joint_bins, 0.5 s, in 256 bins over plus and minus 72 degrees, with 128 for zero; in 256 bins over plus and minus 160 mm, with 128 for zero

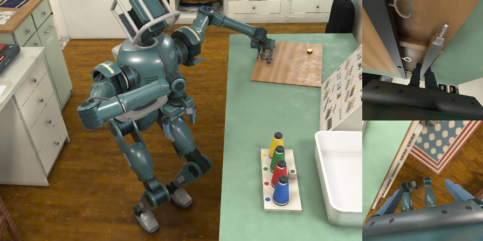R joints 111 41 -89 111 -70 98 -108, 392 -140 209, 0 0 -100, 0 -100 0, 110. L joints 89 128 -107 95 -130 76 -79, 36 763 24, -33 52 -79, -85 -53 0, 12. Torso joints 308. Base. Camera 1292 -829 1168, -61 47 -63, 65 75 -7

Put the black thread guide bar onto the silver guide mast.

128 128 128 128 128 128 128 255 128 129 137 134 133 138 127 1 128 128 128 128
